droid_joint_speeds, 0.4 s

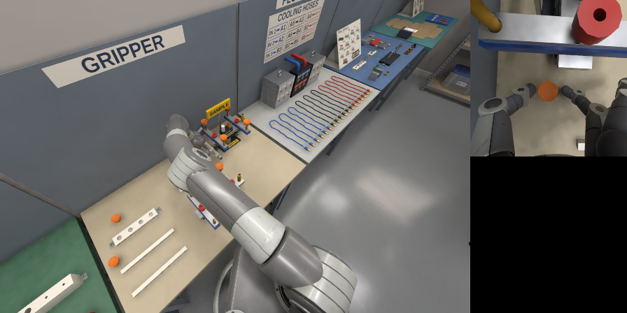R joints -62 78 -39 52 2 64 151, 647 462 881, 30 -23 -93, -60 -80 0, 48, tips 0 -37 176, 30 125 157, 0 35 178, -30 125 157. Torso joints 865. Base. Camera 13 169 1725, 59 10 -80, 17 -99 0

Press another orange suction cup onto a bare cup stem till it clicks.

[0.00, 0.00, 0.00, 0.01, 0.00, 0.00, 0.00, 0.75, 0.000, 0.015, 0.000, 0.000, 0.000, 0.000, 0.000, -0.013, 0.002, 0.000, 0.000, 0.000, 0.000, 0.000, 0.000, 0.000]
